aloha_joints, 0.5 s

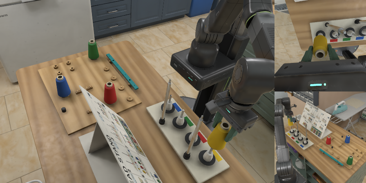R joints -56 44 55 0 81 60, 461 467 203, 1 0 -100, -7 -100 0, 45. Torso joints 464. Base. Camera 902 659 764, -38 -58 -72, -86 52 4
[-0.970, 0.760, 0.960, -0.008, 1.415, 1.045, 0.41, 0.464, 0.000, 0.000, 0.000]

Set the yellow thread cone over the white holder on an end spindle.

[-0.964, 0.761, 0.988, -0.001, 1.377, 1.029, 0.37, 0.464, 0.000, 0.000, 0.000]
